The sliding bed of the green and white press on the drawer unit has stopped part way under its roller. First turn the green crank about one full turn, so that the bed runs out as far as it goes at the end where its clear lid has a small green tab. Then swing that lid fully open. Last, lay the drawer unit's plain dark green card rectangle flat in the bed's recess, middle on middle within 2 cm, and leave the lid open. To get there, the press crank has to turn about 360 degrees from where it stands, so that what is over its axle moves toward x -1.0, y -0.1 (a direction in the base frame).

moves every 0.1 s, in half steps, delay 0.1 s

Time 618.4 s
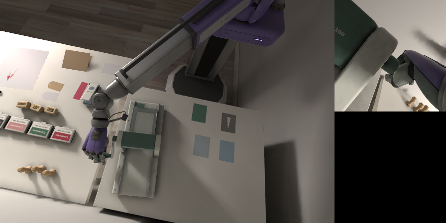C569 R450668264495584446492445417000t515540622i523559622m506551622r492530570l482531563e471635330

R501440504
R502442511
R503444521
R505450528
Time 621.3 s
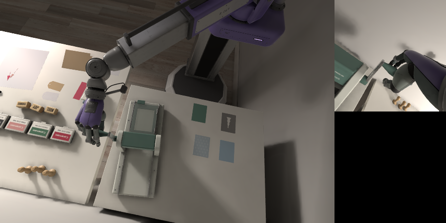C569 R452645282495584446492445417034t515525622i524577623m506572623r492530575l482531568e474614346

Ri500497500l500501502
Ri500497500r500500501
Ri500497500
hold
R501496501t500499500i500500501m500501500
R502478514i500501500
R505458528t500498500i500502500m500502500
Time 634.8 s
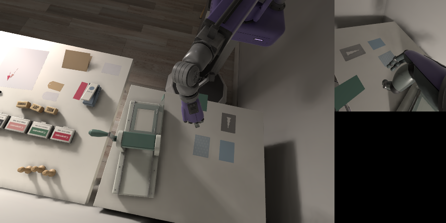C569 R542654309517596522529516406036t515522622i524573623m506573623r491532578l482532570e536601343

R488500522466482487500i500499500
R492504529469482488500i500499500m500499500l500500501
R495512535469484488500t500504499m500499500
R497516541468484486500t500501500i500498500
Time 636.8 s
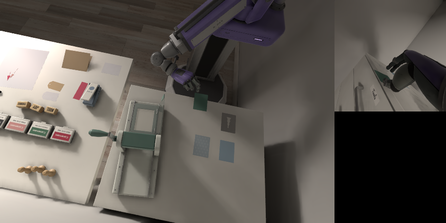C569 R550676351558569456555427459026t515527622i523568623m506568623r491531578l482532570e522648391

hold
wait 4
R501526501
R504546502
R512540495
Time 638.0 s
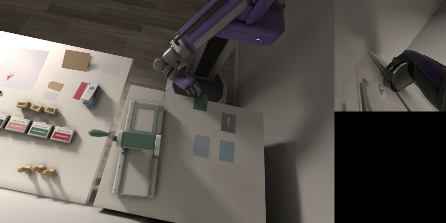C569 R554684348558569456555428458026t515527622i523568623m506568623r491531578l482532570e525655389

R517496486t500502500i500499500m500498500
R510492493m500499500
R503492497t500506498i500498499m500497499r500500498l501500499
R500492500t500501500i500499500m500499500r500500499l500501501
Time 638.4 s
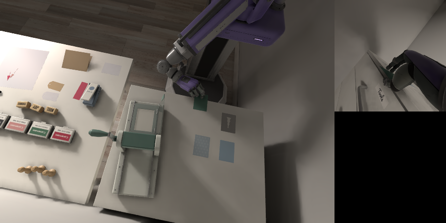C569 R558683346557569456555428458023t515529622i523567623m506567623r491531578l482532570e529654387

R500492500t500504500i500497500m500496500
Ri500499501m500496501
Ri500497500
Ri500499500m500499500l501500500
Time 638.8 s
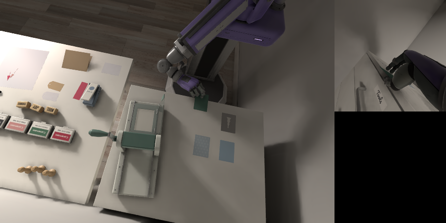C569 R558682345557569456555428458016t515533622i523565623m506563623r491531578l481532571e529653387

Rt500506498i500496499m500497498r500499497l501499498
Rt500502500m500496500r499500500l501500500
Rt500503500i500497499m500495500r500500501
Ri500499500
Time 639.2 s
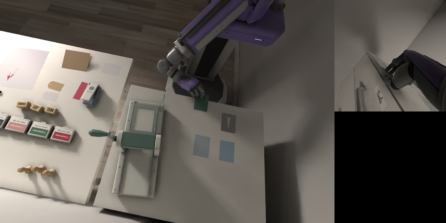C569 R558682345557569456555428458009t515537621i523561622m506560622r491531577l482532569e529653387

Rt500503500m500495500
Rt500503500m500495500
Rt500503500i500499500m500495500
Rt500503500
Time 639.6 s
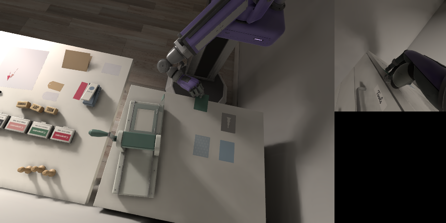C569 R558682345557569456555428458004t515538622i523560622m506554623r492531579l482532570e529653387

Rt500499500m500500499
Ri500497499
Ri500496499
Ri500498500
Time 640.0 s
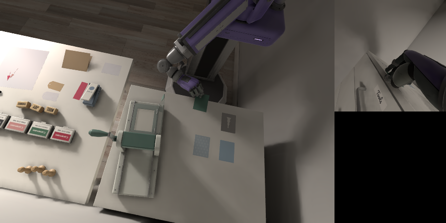C569 R558682345557569456555428458003t515538622i523559622m507554623r492531579l482532570e529653387

Ri500502500
Ri500502500m500501500
Ri500498499
hold
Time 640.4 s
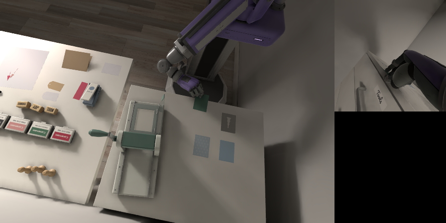C569 R558682345557569456555428458003t515538622i523558622m507554622r492531579l482532570e529653387

Ri500502501
hold
hold
Ri500499500
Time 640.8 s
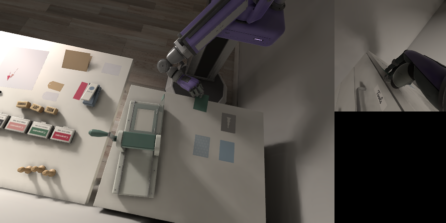C569 R558682345557569456555428458004t515538622i523559622m507555622r492531579l482532570e529653387

Ri500496499
hold
Ri500496499
hold
Ri500497499
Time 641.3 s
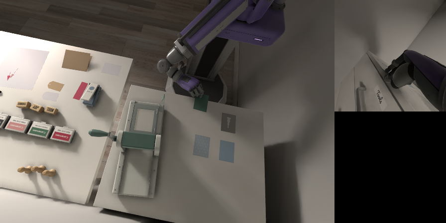C569 R558682345557569456555428458002t515538622i524555621m507555622r492531579l482532570e529653387

Rt500503499i500501500m500499500r500500499
Rt500507498i499499500m499497499r500499497l501500498
Rt500508498i499499500r500499496l501499496
Rt500506498i499497499r500499496l502499496
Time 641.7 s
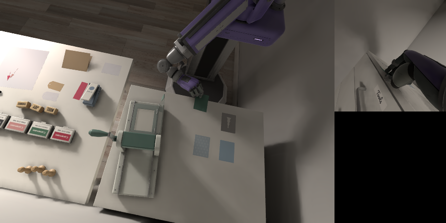C569 R558682345557569456555428458000t515540621i523554621m506554622r492531577l482532569e529653387

Rm500496498r500499496l502499496
Ri500497499r500499496l501499496
Rr500499496l501499496
R499496499m500497499r500499496l501500497
R492482494r500499496l501500498
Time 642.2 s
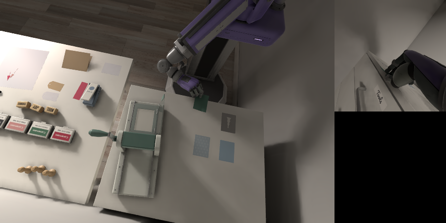C569 R558682345557569456555428458000t515540621i523554621m506553622r492529572l483530563e529653387

R486466488
R484456485r500500496l500500498
R482452481
R478448477
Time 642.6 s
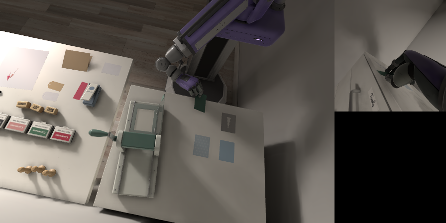C569 R555676343557569456555428457000t515541621i523553621m506553622r492528569l484530560e527648385

R474444475
R474446475r500500497
R478456477
R486474485
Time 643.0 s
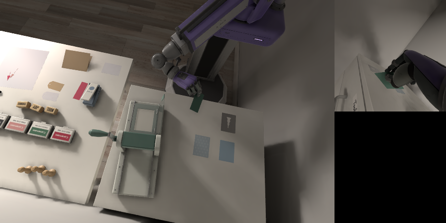C569 R550665338557570457555428457000t515541621i523553621m506553622r492529567l483530559e523639381

hold
hold
hold
R492486477499510496500
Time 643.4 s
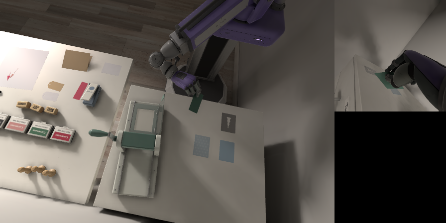C569 R548661336557569456555428458000t515541621i523553621m506553622r492529566l483530558e521636379

R483470453500520492500
R477456437502528490500
R471448431503532489500
R468440431505534485500
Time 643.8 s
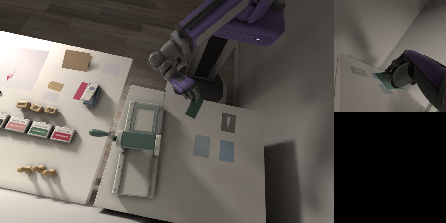C569 R545656328555567450546426451000t515541621i523553621m506553622r492529566l483530558e521633377

R464434435506532480500
R461430441509530478500
R457426448511526476500
R449424457511522473500
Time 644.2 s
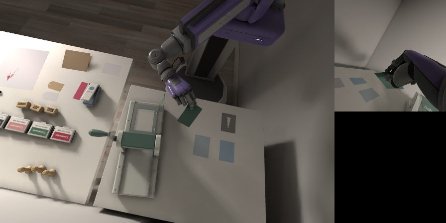C569 R536641312551563442521425437000t515541621i523553621m506553622r492529566l483530558e521625372

R439422464514518471500
R432422474514512468500
R424422480514506468500
R418426489513500466500
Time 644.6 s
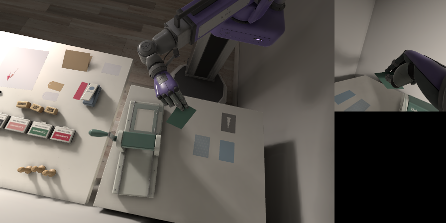C569 R523624305559557443498430428000t515541621i523553621m506553622r492529566l483530558e513613367

R415430494513496466500
R412434500511494468500t501503499i499497499r499501498
R409434502510492469500
R409436505508490471500
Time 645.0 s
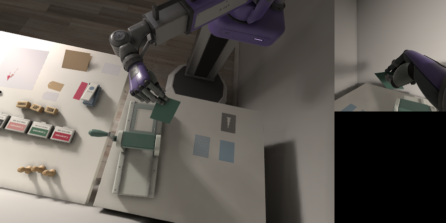C569 R505609305573547450485440422000t515541621i523553621m506553622r492529566l483530558e494604363

R411440507507488472500
R425448507505488476500
R440460506502492482500
R469476505502496490500
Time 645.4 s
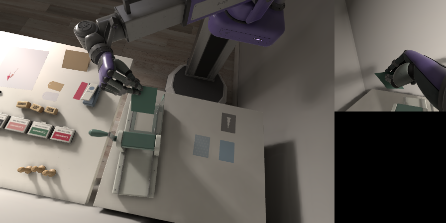C569 R488597306585534459481447417000t515541621i523553621m506553622r492529566l483530558e473597360

hold
R503498500
hold
hold
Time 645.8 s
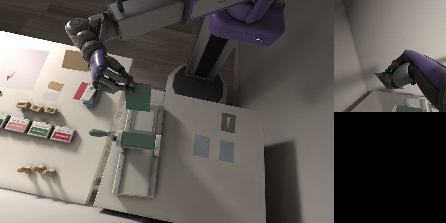C569 R485595306586532460481448417000t515541621i523553621m506553622r492529566l483530558e468596360

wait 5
R501506501e503508500
R501518501t500503499m500497498e503520500
R503528500e500532500
R503536500e500540500
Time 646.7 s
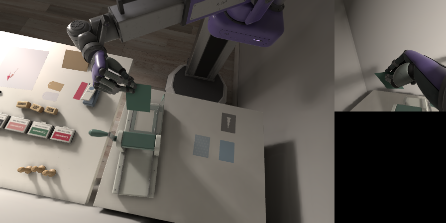C569 R485597306586532460481448417000t515541621i523553621m506553622r492529566l483530558e468598360

R501546501e500548500
R501554501e500556500
R501558501e500558500
R501552501e500554500
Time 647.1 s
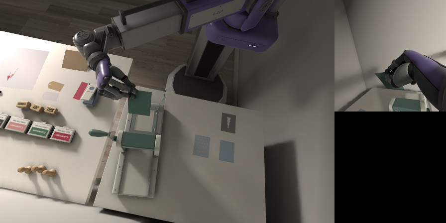C569 R485607306586532460481448417000t515541621i523553621m507552621r492529566l483530558e468608360

R500546500e500548500
R500546500e499548499
R503544500e500548500
R501544501e500546500
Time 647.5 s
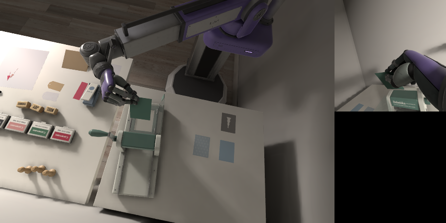C569 R485618306586532460481448417000t515541621i523553621m507552621r492529566l483530558e468619360

R501542501e500546500
R501542501e500546500
R503544500e500548500
R500546500e500548500
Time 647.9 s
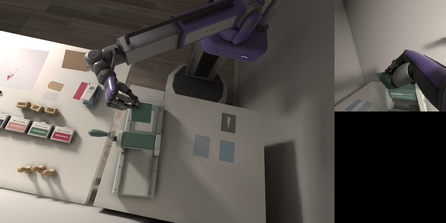C569 R485628306586532460481448417000t515541621i523553621m507552621r492529566l483530558e468629360

R500546500e500548500
R501542501e500546500
R501544501e500546500
R501546501e500548500
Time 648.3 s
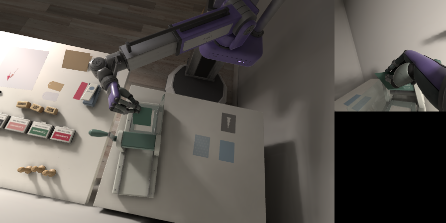C569 R485638306586532460481448417000t515541621i523553621m507552621r492529566l483530558e468639360

R501544501m499498500e500546500
R503538500e500542500
R500532500e500536500
R500524500
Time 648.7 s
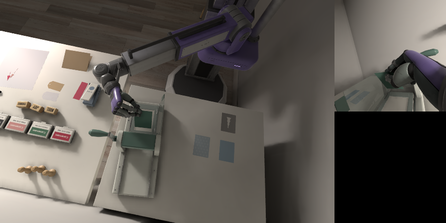C569 R485646307586532460481448417000t515541621i523553621m506553622r492529566l483530558e468648360

R501512501e501514499
hold
hold
hold
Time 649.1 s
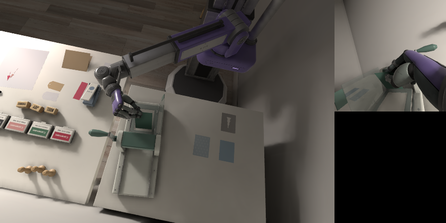C569 R485651306586532460481448417000t515541621i523553621m506552622r492529566l483530558e468652360

hold
hold
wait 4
R499512499499496501500t501514494i499492497m500492495r500501500l501501503
R497522497498492504500t503528485i497485494m499485491
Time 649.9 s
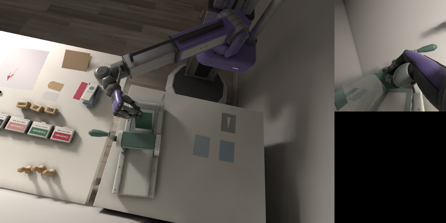C569 R485651306586532460481448417000t515541621i523553621m506552622r492529566l483530558e468652360

R497522497498494504500t506537475i495479490m498480486r500500498l501500501
R500516500t504529483i496485493m498485491
R501508499t501510496i499496499m499495498r500500499l500500499
Rt500499500i501502500m500501500
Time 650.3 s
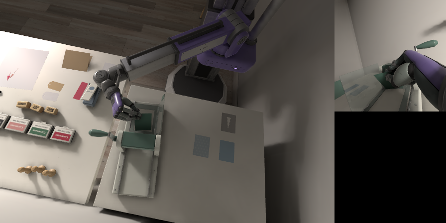C569 R485655306587534463485447417000t515542621i523551620m506551621r492529566l483531559e466655358

R500498497t500498500m500501500r500500501l500500501
R500496497i500502501m500501500l500500501
R500496497t500499500m500501500
R500498500t500497500i500503501m500503500
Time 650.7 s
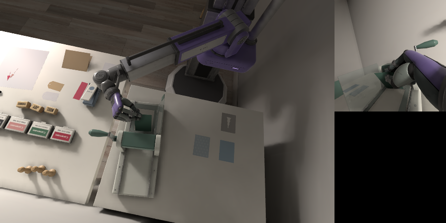C569 R485655305587534463485447417000t515539621i524553621m506553622r492529567l482531559e466655357

R501504510t500492500i500508502m500508500r500500503l500500502
R503510521i500508502m500508501r499501506
R505514526t500496501m500506501r499501507l500500506
R503516527r499502507l500501509
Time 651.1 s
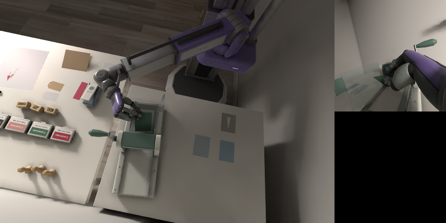C569 R485657308587534463485447417013t515532621i524561623m506561622r492530571l482531561e466656359

R502518526i500501500m500502500
R502518523i500501500r500501503l500502505
R504520519500498500500l500501502
R504524516l500501502
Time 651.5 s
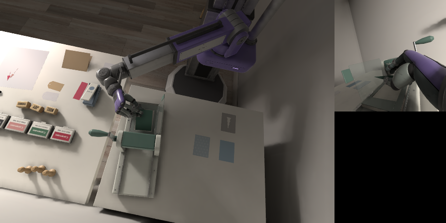C569 R485661313587534463485447417015t515532622i524563623m506563623r491532578l482532569e467660364

R504526516
R502522517
R502516520
R502512523
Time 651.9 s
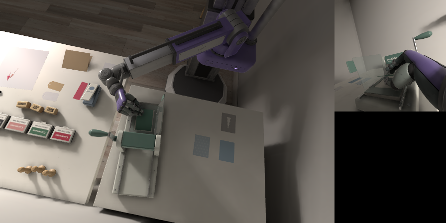C569 R486666316587533463485447417016t515532622i524563623m506563623r491532578l482532570e467664367

R502506514
hold
R501498501
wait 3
R496472498
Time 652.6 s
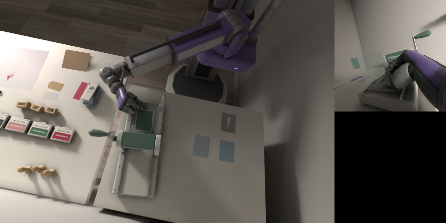C569 R486667319587533464485447416016t515532622i524563623m506563623r491532578l482532570e467666369

R492444497t500498500i500501500m500501500
R486430497i500502500m500502500
R482428495i500501500m500501500
R485438495t501496500i500504500m500504500
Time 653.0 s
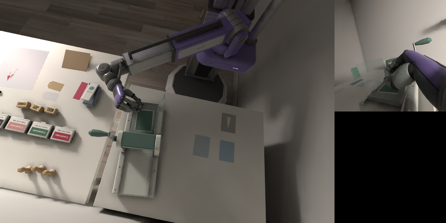C569 R484658318587534464486447416018t514531622i524564623m506564623r491532578l482532570e466657369

R492450497t501499500i500501500m500501500
R494458500t500496500i500504500m500504500
R494462500t500499500i500501500m500501500
R494462497t500496500i500504500m500504500
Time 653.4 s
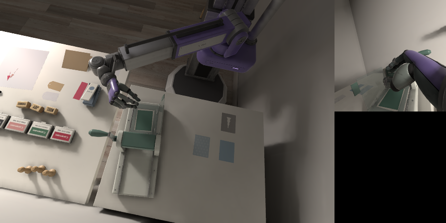C569 R481647318587534464486447416023t515529622i524566623m506567623r491532578l482532570e463648368

R494462497t500499500i500501500m500501500
R496462498t500496500i500504500m500504500
R497464500t500494500i500506500m500506500
R497478500
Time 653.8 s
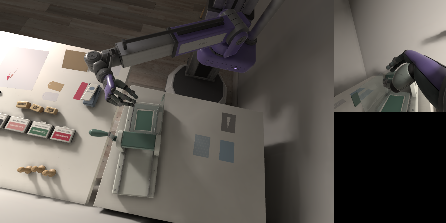C569 R480639317587534464486447416029t515526622i524569623m506570623r491532578l482532570e462641367

Rm500503500
hold
hold
hold
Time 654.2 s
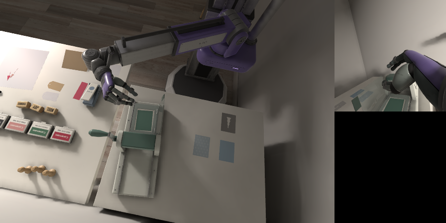C569 R479636317587534464486447416039t515521622i524575623m506575623r491532578l482532570e461639367

hold
hold
hold
hold
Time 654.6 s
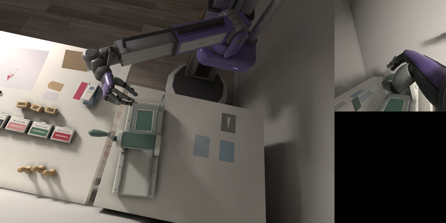C569 R479636317587533464485447416040t515520622i524575623m506575623r491532578l482532570e461639367

hold
hold
hold
hold
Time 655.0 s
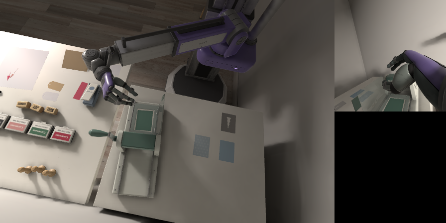C569 R479636317587533464485447416040t515520622i524575623m506575623r491532578l482532570e461639367

done
